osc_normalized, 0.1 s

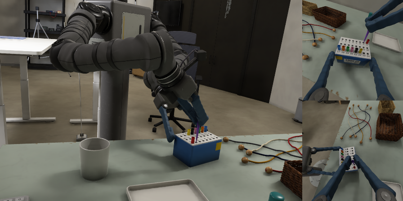R 648 -394 144, 29 62 -73, 91 -42 1, 8. L 592 -330 59, 74 -34 -57, -42 -91 0, 119. Camera 887 -1040 372, -51 82 -27, 83 54 8

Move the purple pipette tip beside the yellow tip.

[-0.039, 0.019, 0.016, 0.000, 0.000, 0.000, 0.89, 0.000, 0.000, 0.000, 0.000, 0.000, 0.000, -0.74]
